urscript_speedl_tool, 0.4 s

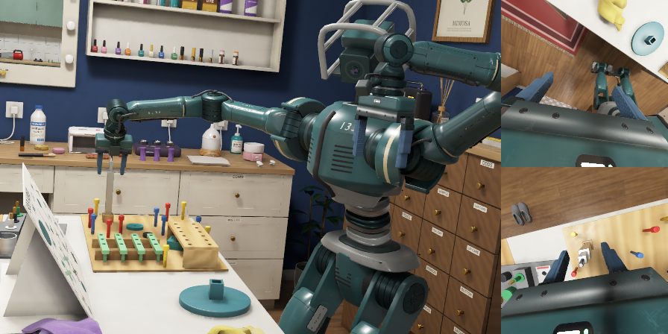R -404 427 2101, -10 94 32, 95 0 30, 60. L 273 185 1308, 0 100 0, -55 0 83, 110. Base. Camera 603, 2 17 98, 100 -10 0

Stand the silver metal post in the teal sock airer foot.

speedl(in_tool([-0.009, 0.000, 0.027, 0.00, 0.00, 0.00]), a=5) # right
rq_move(116) # right
speedl(in_tool([0.000, 0.000, 0.000, 0.00, 0.00, 0.00]), a=5) # left
rq_move(0) # left
set_base([0.000, 0.000, 0.000])
